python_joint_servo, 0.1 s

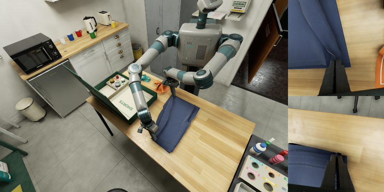R joints 82 23 -102 60 -80 60 -127, 776 -151 22, 9 24 -97, -33 -91 -26, 4. L joints 86 -17 -115 111 -97 84 -70, 316 -112 22, 9 24 -97, -33 -91 -26, 2. Torso joints 742. Base. Camera 1175 34 978, -59 -32 -74, -36 92 -11
right.servo_j([1.427, 0.406, -1.780, 1.040, -1.395, 1.056, -2.210])
right.gripper.move(0.004)
left.servo_j([1.501, -0.298, -1.999, 1.932, -1.700, 1.463, -1.222])
left.gripper.move(0.002)
torso.move(0.742)
base.move(0.000, 0.000, 0.000)

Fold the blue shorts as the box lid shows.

right.servo_j([1.429, 0.403, -1.783, 1.035, -1.395, 1.062, -2.211])
right.gripper.move(0.019)
left.servo_j([1.500, -0.297, -1.995, 1.930, -1.701, 1.459, -1.224])
left.gripper.move(0.017)
